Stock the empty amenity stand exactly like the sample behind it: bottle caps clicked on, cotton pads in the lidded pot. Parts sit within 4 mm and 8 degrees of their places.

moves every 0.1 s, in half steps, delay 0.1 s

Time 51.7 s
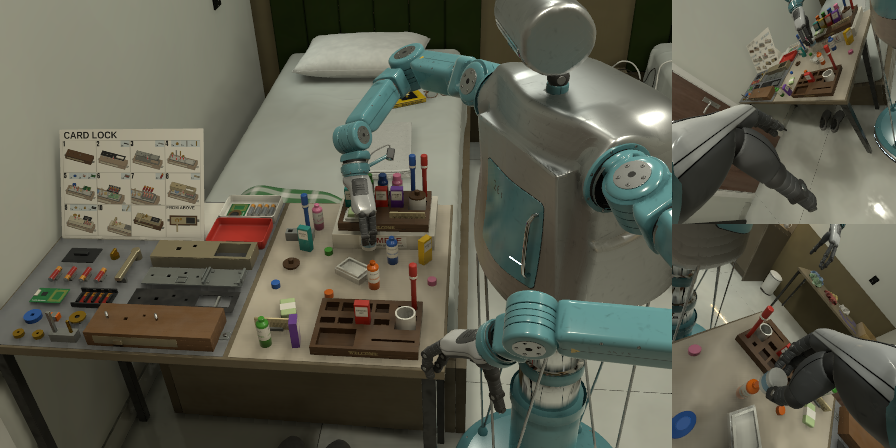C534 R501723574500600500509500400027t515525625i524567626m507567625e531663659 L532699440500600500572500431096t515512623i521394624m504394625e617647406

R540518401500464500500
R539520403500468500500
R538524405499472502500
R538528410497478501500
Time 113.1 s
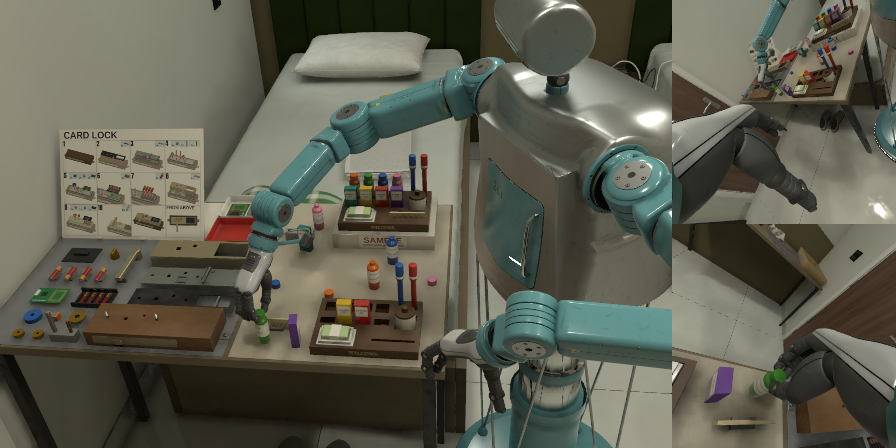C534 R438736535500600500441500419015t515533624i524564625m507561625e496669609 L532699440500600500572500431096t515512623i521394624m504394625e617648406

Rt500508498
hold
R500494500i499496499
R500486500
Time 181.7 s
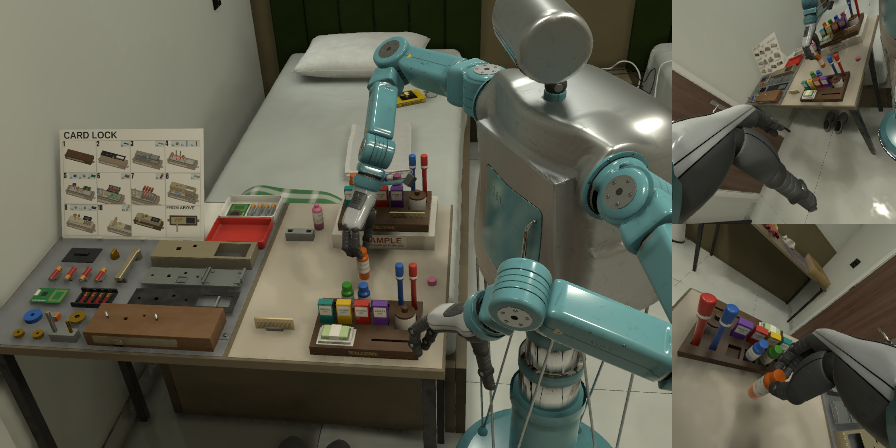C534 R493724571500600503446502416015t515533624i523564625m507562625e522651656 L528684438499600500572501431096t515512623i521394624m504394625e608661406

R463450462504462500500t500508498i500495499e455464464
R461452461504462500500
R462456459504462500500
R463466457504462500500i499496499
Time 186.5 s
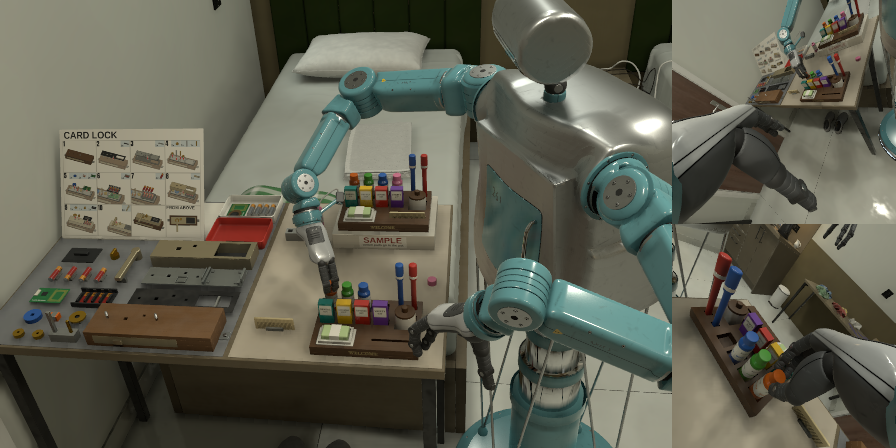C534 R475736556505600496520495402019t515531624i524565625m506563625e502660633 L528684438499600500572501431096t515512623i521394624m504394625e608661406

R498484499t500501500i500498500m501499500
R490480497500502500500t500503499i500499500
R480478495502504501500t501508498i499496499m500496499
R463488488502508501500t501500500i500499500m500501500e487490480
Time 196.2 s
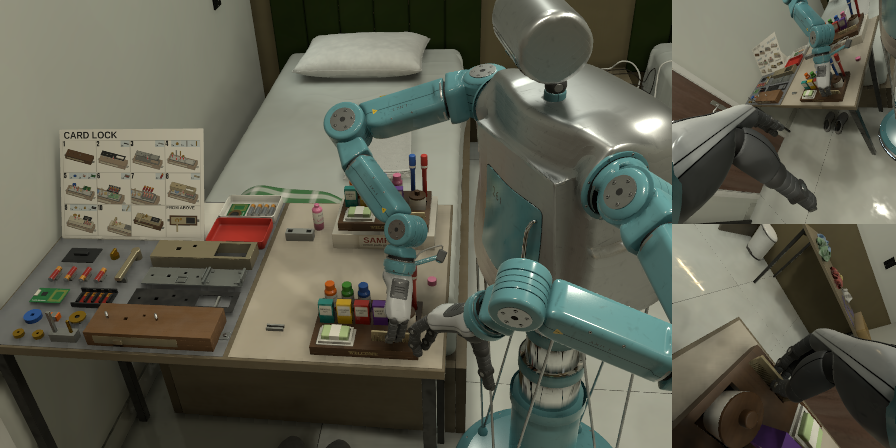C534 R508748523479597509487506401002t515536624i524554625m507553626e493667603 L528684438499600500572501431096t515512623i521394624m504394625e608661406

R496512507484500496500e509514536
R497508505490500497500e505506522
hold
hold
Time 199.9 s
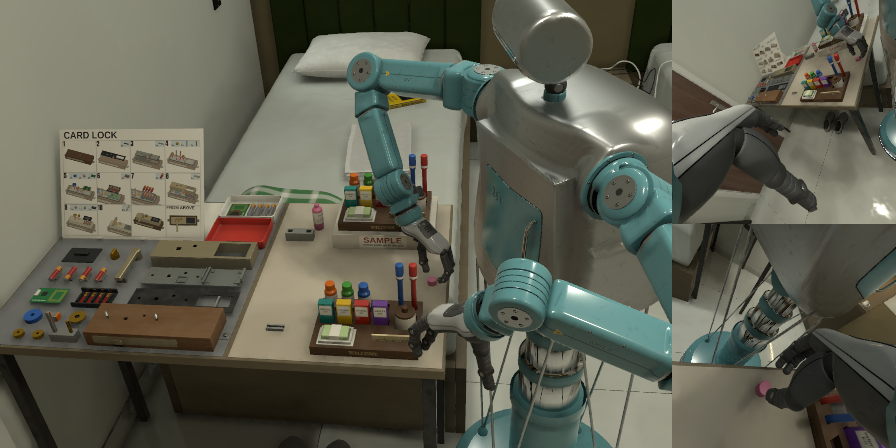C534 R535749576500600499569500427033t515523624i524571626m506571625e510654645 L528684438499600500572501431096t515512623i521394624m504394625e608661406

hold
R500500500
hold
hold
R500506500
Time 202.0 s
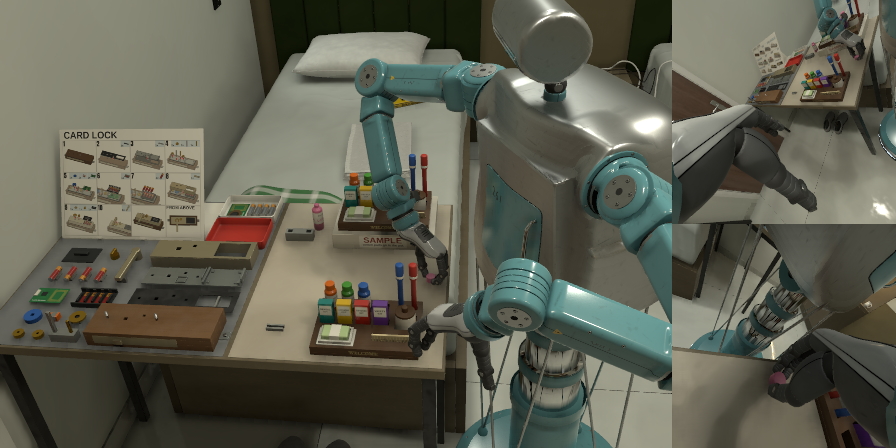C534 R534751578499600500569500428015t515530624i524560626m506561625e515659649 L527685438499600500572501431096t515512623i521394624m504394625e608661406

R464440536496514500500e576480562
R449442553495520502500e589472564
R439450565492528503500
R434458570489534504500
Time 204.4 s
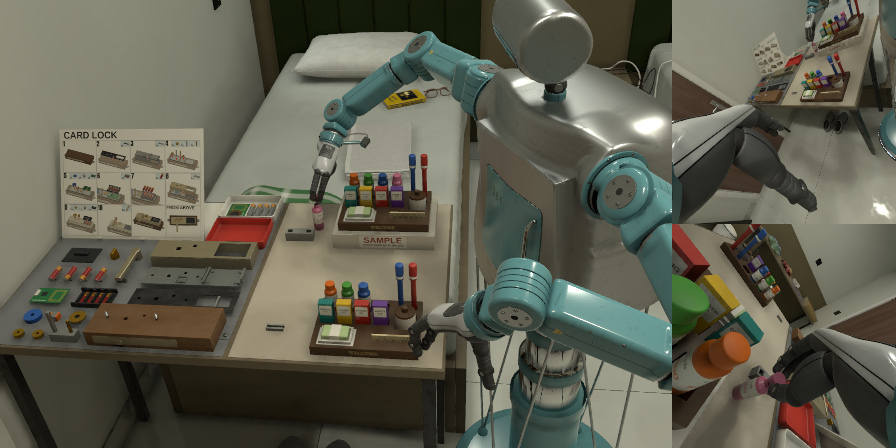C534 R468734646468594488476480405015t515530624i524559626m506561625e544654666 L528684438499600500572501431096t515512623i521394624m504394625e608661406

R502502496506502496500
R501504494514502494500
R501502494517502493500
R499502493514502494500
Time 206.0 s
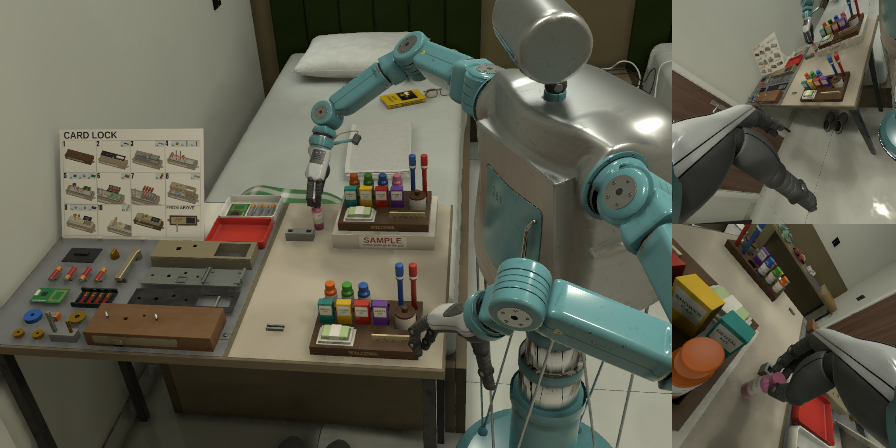C534 R467737645486599499473495404015t515530625i524560626m507561626e535652663 L528684438499600500572501431096t515512623i521394624m504394625e608661406

R497502501500500487500
R496502500498500486500e474506485
R496504500497500483500
R498506499499500484500
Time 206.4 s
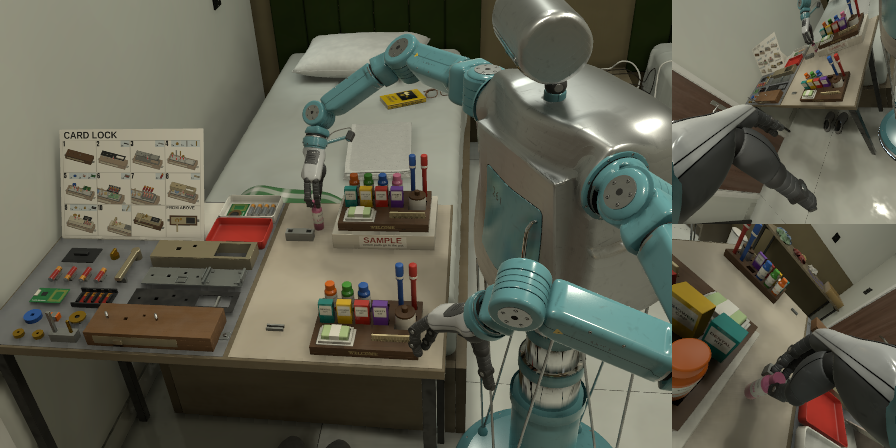C534 R466738645498600498473497404015t515530625i524560626m507561626e530653661 L528685438499600500572501431096t515512623i521394624m504394625e608661406

R498502499501500489500
hold
hold
hold
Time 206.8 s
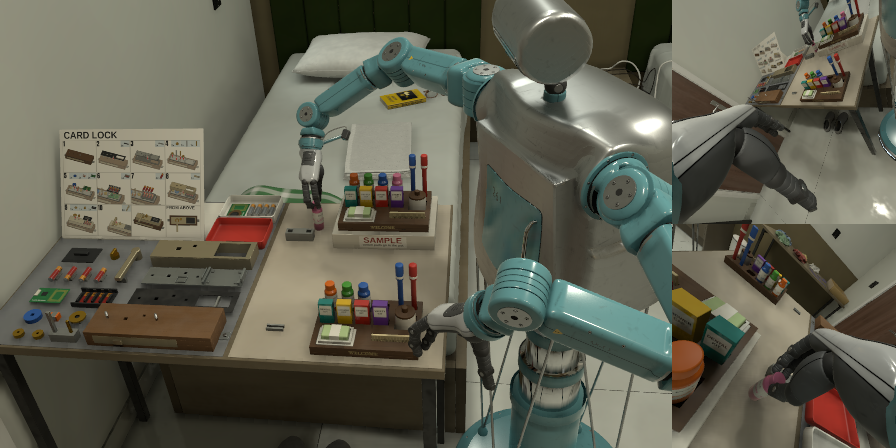C534 R466738645502600498472499404015t515530625i524560626m507561626e527653659 L528684438499600500572501431096t515512623i521394624m504394625e608661406

R500502500t501505499i499498499m500498499
Rt500502500i500499500m500499500
Rt500499500i500501500m500501500e502508501
Rt500499500i500501500m500501500
R502498501t500498500i500502500m500502500
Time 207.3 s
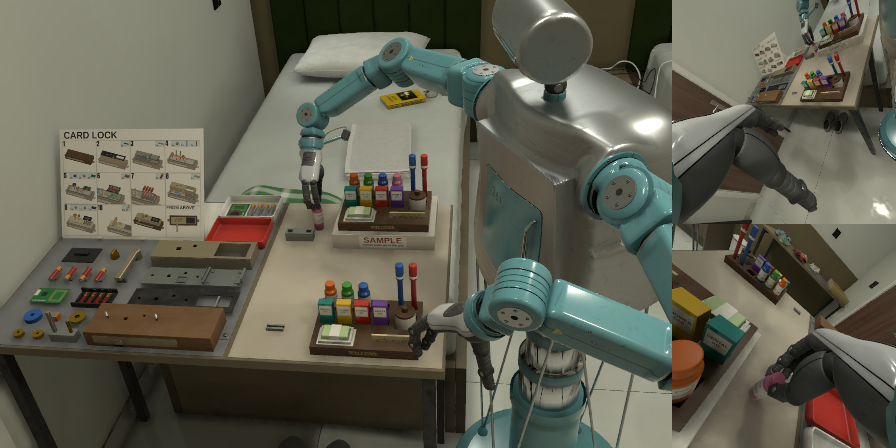C534 R467738645502600498473499404018t515528625i524561626m507562626e528654659 L528684438499600500572501431096t515512623i521394624m504394625e608661406

R500496500t500498500i500503500m500503500
R498490499t500496500i500504500m500504500
R497484501501500503500t500506499i499494499m500495499
R499484502t500508499
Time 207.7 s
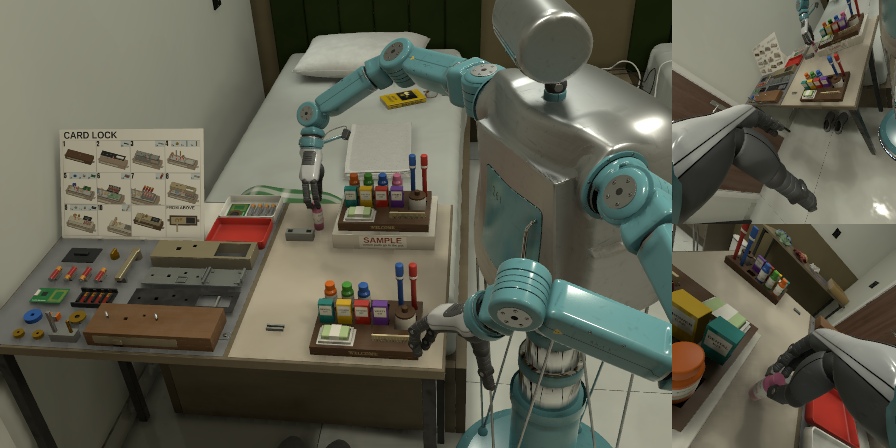C534 R466736645502600499473499404022t515527625i524563626m507564626e529653660 L527685438499600500572501431096t515512623i521394624m504394625e608661406

R500488500501500503500
R500494500504500502500t500505500m500495500
Rt500504500
R498500499m500498500
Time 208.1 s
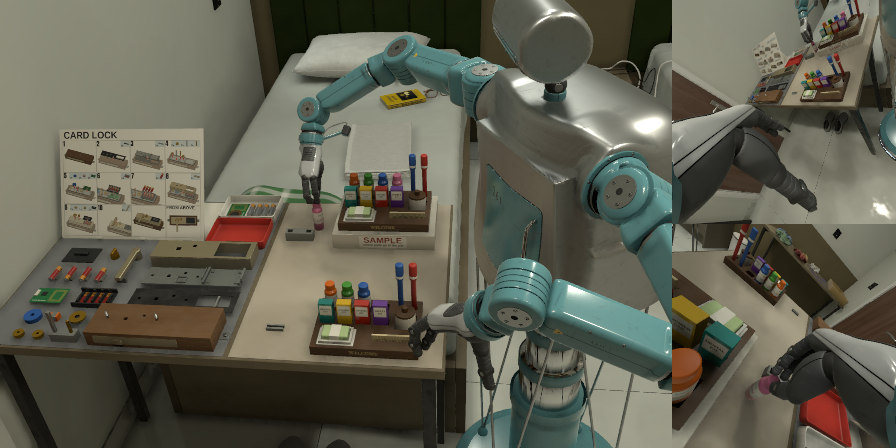C534 R466734645500600500472500404007t515535624i523556625m507557625e531653661 L528684438499600500572501431096t515512623i521394624m504394625e608661406

R498504499i500498499m500499499
R500510500t501506498i500496499m500497499
R502516501t500501500i500499500m500499500
R502518501t501504499i500499500m500499500
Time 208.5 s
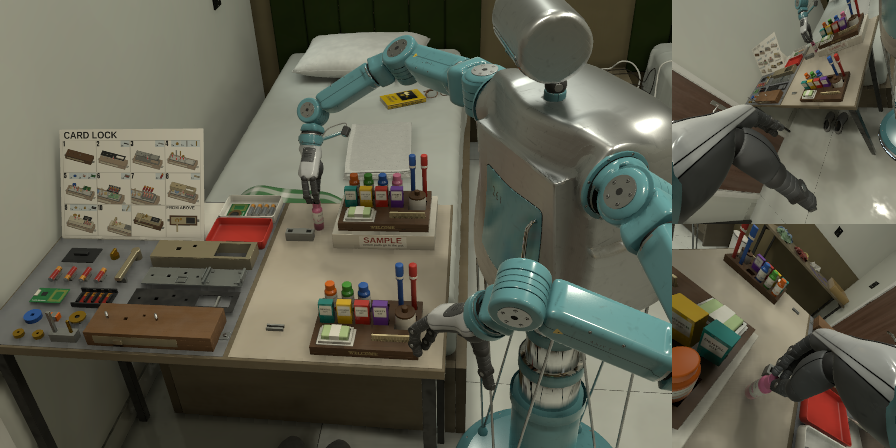C534 R466735645500600500472500404001t515538624i524554625m507554624e530653661 L528684438499600500572501431096t515512623i521394624m504394625e608661406

R501524503500500500500t501507498i499498499m500498500
R501524503m500499500
Rt501506498
R504514502
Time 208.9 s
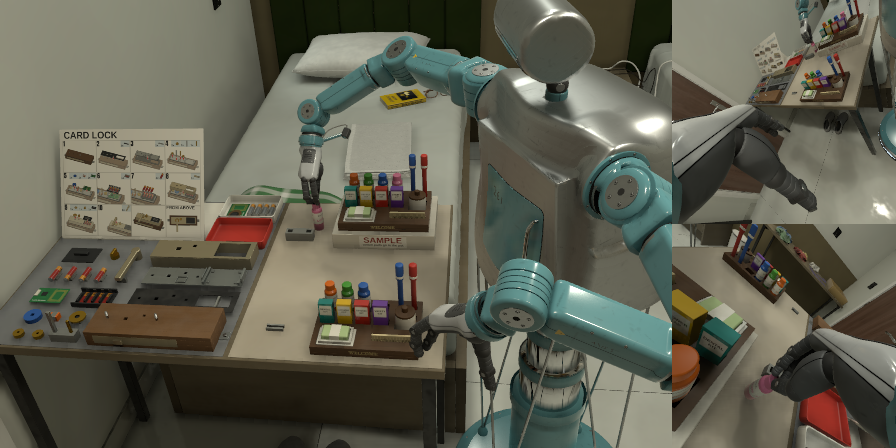C534 R466736645499600500472499404000t515538624i523555625m506552623e529653660 L528685438499600500572501431096t515512623i521394624m504394625e608661406

R504508502t501504499m500501501
R501500503t501501500i500501500m500504502
R501492503t501494500i500507500m500510502
R502492501t500489501i501510501m500513502
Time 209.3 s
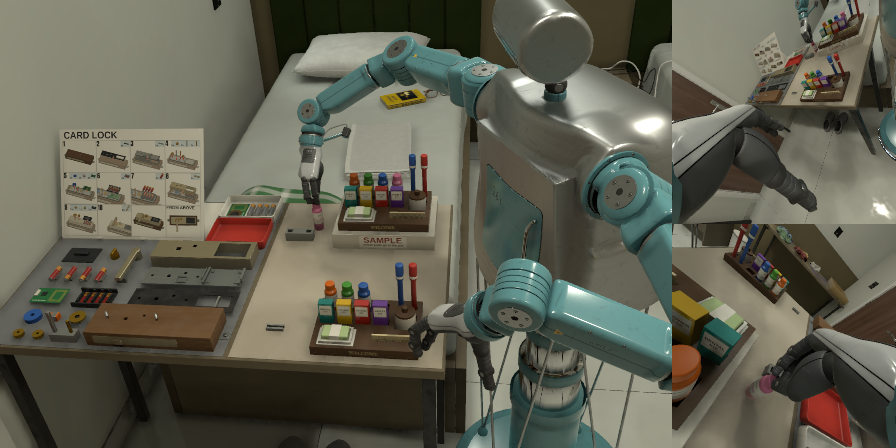C534 R466735645500600500472500404001t515539623i523556625m506554624e530653661 L528685438499600500572501431096t515512623i521394624m504394625e608661406

R501494498t500489501i500510501m500511501
Ri500506500
R500502500
R500508500
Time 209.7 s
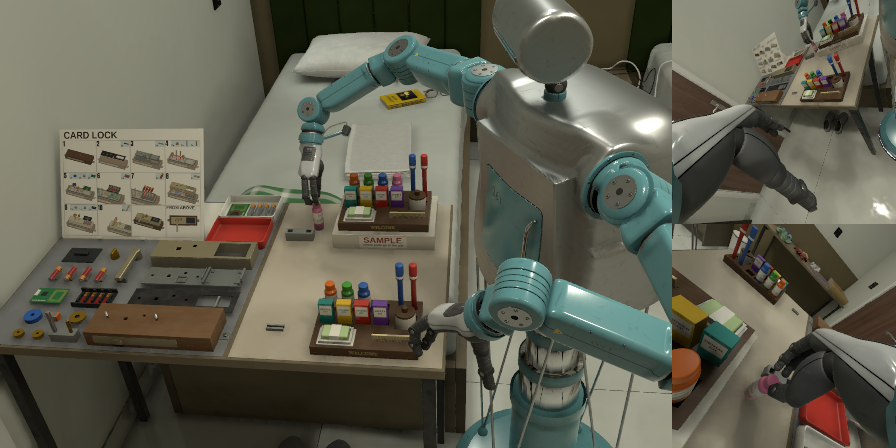C534 R466735645500600500472500404023t515528624i524566625m506566626e531653661 L528684438499600500572501431096t515512623i521394624m504394625e608661406

R500514500
R500518500
R499518502t500504500i500498500m500497500
R499514502t500506500i500496500m500494500
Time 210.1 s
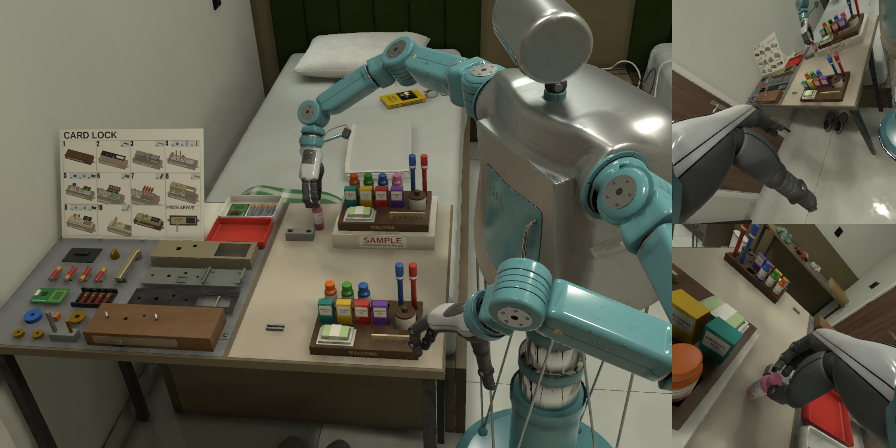C534 R466737645500600500472500404024t515527624i524566625m506567626e529654660 L528684438499600500572501431096t515512623i521394624m504394625e608661406

hold
Rt500505500i500496500m500494500
Rt500502499i500500499m500498499
Rt500506498i500499499m500497498
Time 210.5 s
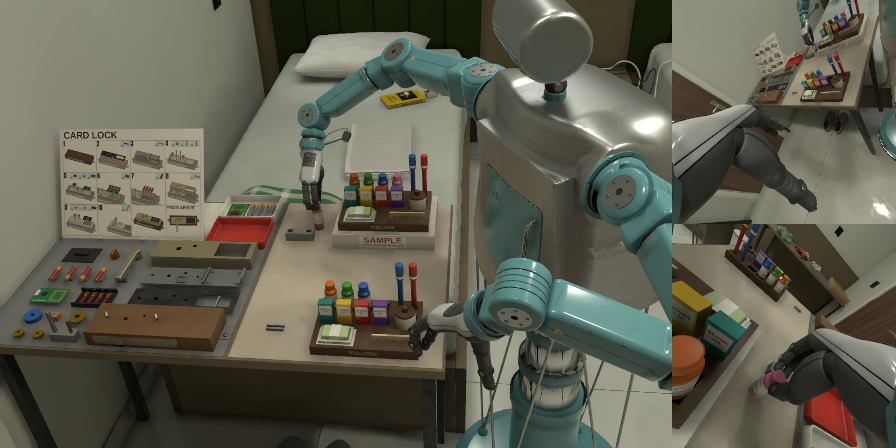C534 R466739645500600500472500404016t515531625i524563625m507561626e529654660 L528684438499600500572501431096t515512623i521394624m504394625e608661406

R500498500t501510497i499497499m500496498
R500492500
R500486500
R501486498m499495498
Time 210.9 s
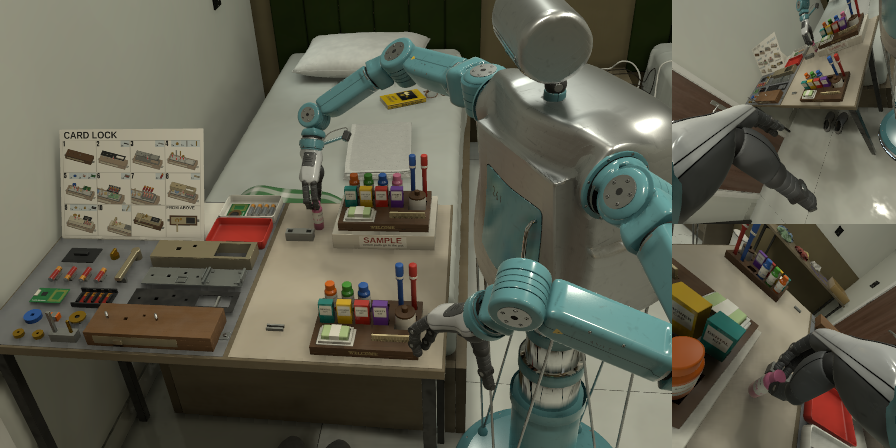C534 R466738645500600500472500404015t516532624i523564625m507562626e529654660 L528684438499600500572501431096t515512623i521394624m504394625e608661406

R500488500i500496499
hold
R500496500
hold
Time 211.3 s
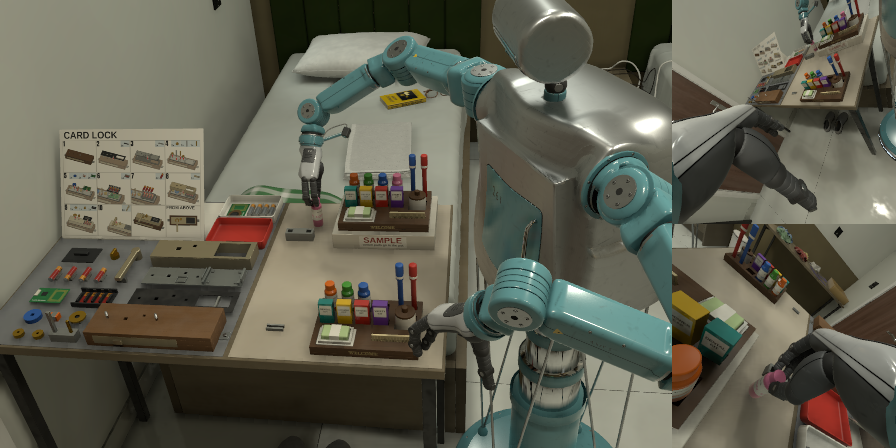C534 R466736645500600500472500404015t516532624i524563625m506561626e530653661 L528684438499600500572501431096t515512623i521394624m504394625e608661406

hold
R500490500
R500478500
R504458497
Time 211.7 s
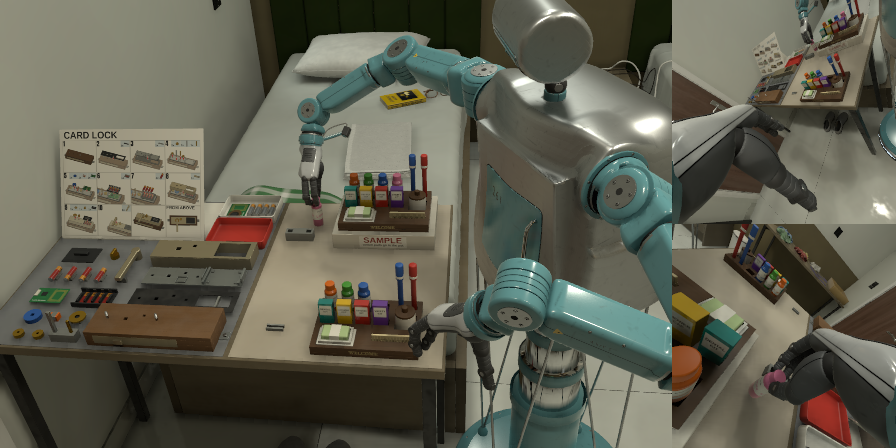C534 R466734645500600500472500404015t516532624i524563625m506561626e531653661 L527685438499600500572501431096t515512623i521394624m504394625e608661406

R511442492
R526432479498498499500
R540432464498496499500
R555440447496494498500
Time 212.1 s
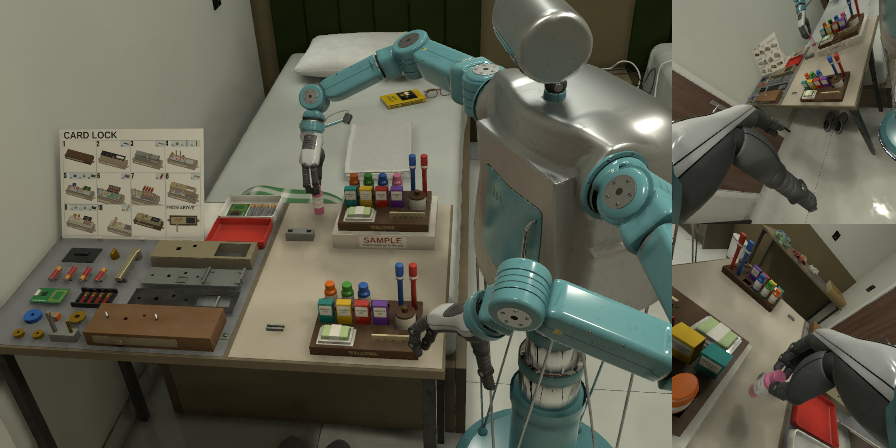C534 R470722642500600500473500404015t516532624i524563625m506561626e541650666 L527684438499600500572501431096t515512623i521394624m504394625e608661406

R561454435495492497500
R564468425493492496500e547502514
R562480419493490496500e538504510
R558488415493490496500e526506506
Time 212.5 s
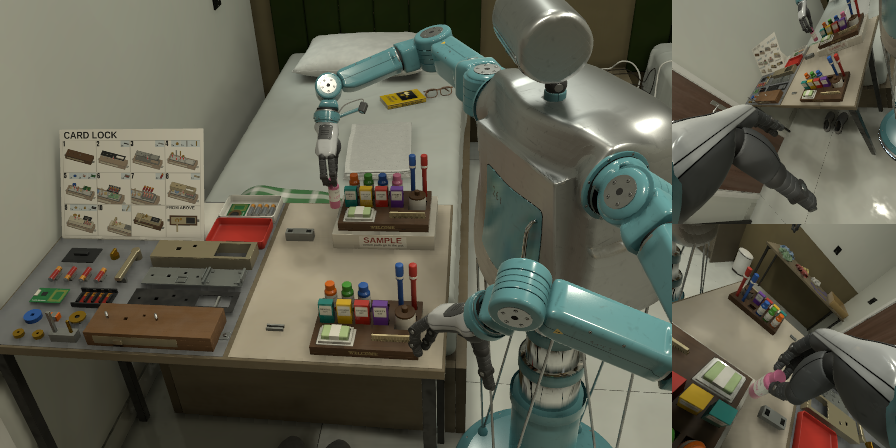C534 R483713627501600497478497402015t516532624i524563625m506561626e552650669 L528685438499600500572501431096t515512623i521394624m504394625e608661406

R553494410493490496500
R549502406493492496500
R544508403493492496500
R537512402493490496500
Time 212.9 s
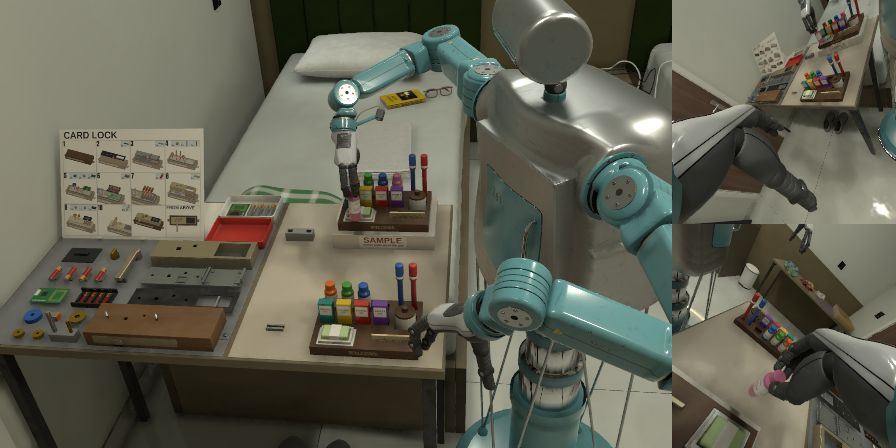C534 R494712608504600493485493401015t516532624i524563625m506561626e552650669 L528684438499600500572501431096t515512623i521394624m504394625e608661406

R533516402494490495500
R528520402493490496500t499508498
R523522400493492496500
R517526399495492497500
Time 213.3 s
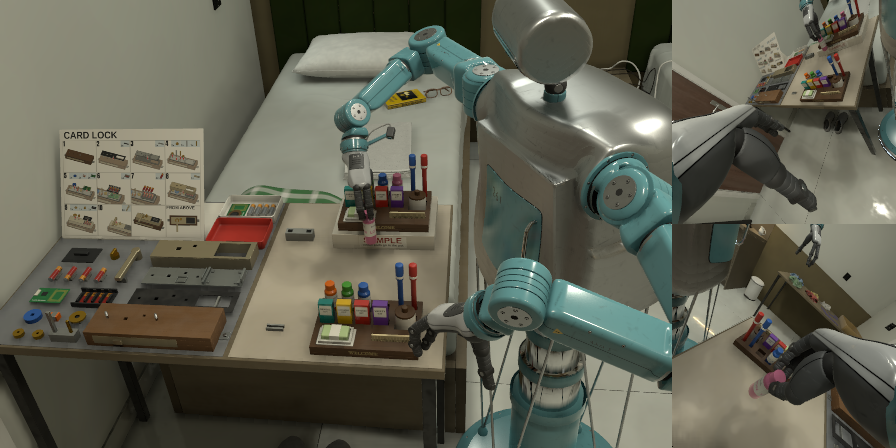C534 R501716587507599489492490401015t515532624i524563625m506561626e540651665 L528684438499600500572501431096t515512623i521394624m504394625e608661406

R511530401495492497500
R506536402495492497500e406510447
R501538409495494497500
R495538424
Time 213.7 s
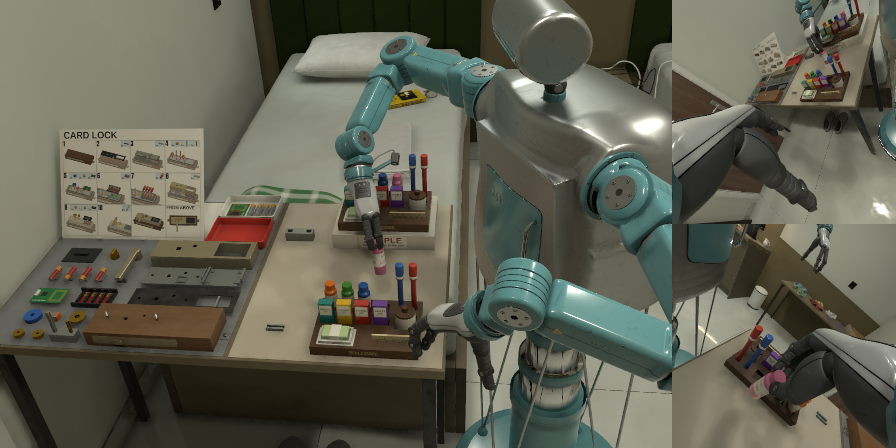C534 R503723565510598486498486401015t515532624i524563625m506561626e521653655 L528684438499600500572500431096t515512623i521394624m504394625e608661406

R494540441497498501500
R494534463
R497524483
R498512495
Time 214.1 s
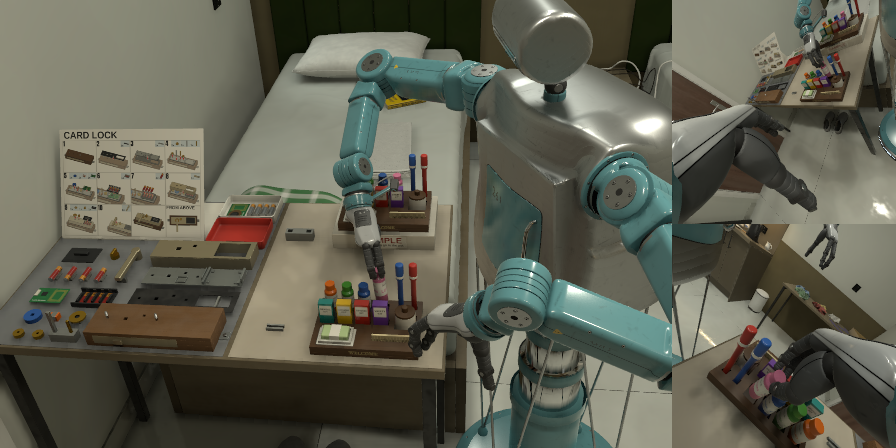C534 R502730554511598485499485401015t515532624i524563625m506561626e512656647 L527685438499600500572501431096t515512623i521394624m504394625e608661406

hold
R499500502
hold
hold
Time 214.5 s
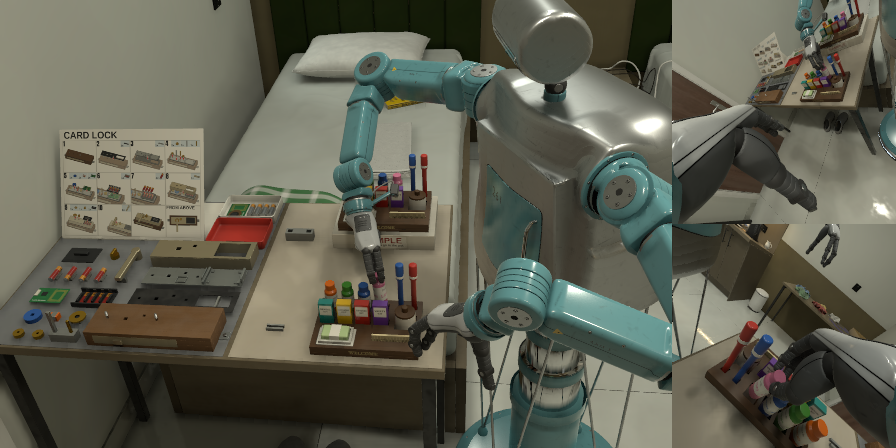C534 R502731554510598485499485401015t515532624i524563625m506561626e512656647 L528685438499600500572501431096t515512623i521394624m504394625e608661406

R499504502499502497500t501508498i499496499
R497510501498504495500
R497510501498504495500
R500508500
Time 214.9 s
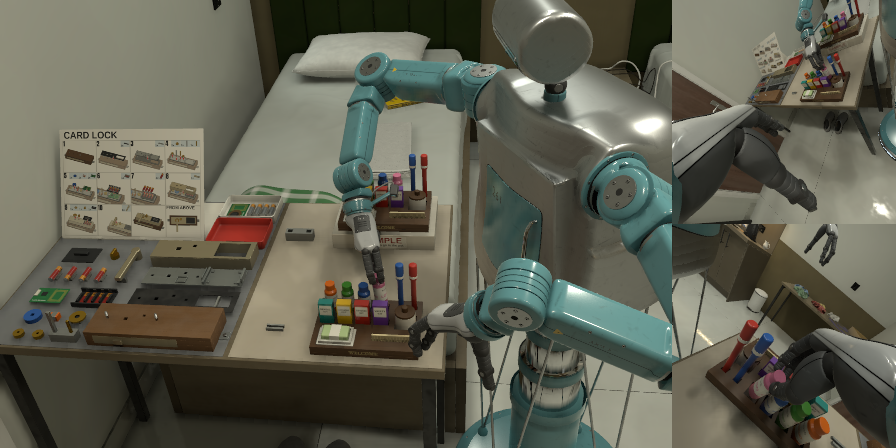C534 R502732554513598484497484401015t515532624i524563625m506561625e512657647 L528685438499600500572501431096t515512623i521394624m504394625e608661406

R499506502
R498502504
R496500504
hold
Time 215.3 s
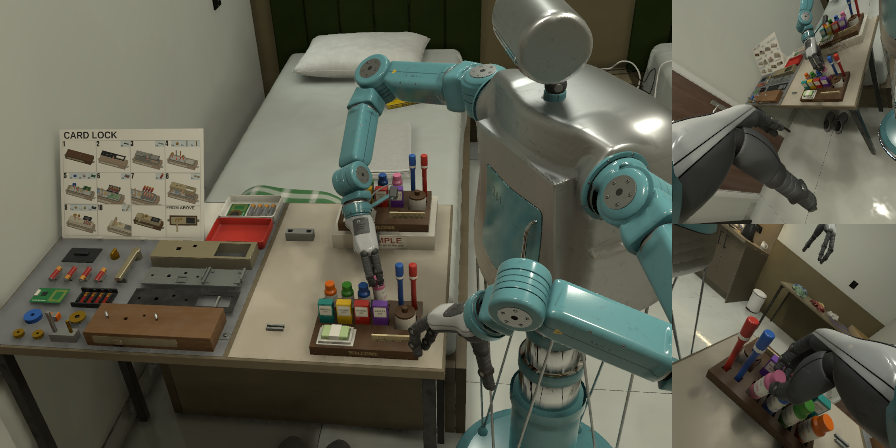C534 R502733555513598484496484401015t515532624i524563625m506561625e513658647 L528684438499600500572501431096t515512623i521394624m504394625e608661406

R500502500504500502500
R504506497504500504500
R507510490510500507500
R511512487515500510500
